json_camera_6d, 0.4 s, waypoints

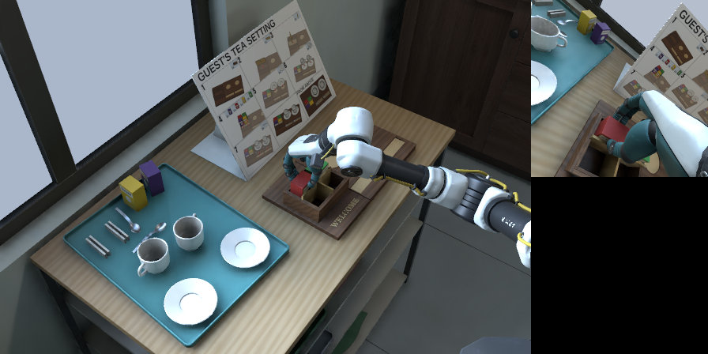R 86 3 1333, 0 71 71, -79 -43 43, 31, tips 15 24 125, 24 69 126, 7 70 125, -10 42 56, -22 42 51. Base. Camera 1061, -1 -69 -72
{"arm": {"position": [0.086, 0.003, 1.333], "rotation": [-0.608, 0.564, -0.559, -0.794, -0.430, 0.430], "gripper": 0.031, "thumb": [0.015, 0.024, 0.125], "index": [0.024, 0.069, 0.126], "middle": [0.007, 0.070, 0.125], "ring": [-0.010, 0.042, 0.056], "little": [-0.022, 0.042, 0.051]}, "base": [0.000, 0.000, 0.000]}

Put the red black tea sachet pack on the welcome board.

{"arm": {"position": [0.085, 0.005, 1.335], "rotation": [-0.608, 0.564, -0.559, -0.794, -0.430, 0.430], "gripper": 0.016, "thumb": [0.016, 0.033, 0.123], "index": [0.023, 0.064, 0.125], "middle": [0.007, 0.065, 0.124], "ring": [-0.010, 0.042, 0.056], "little": [-0.021, 0.041, 0.051]}, "base": [0.000, 0.000, 0.000]}
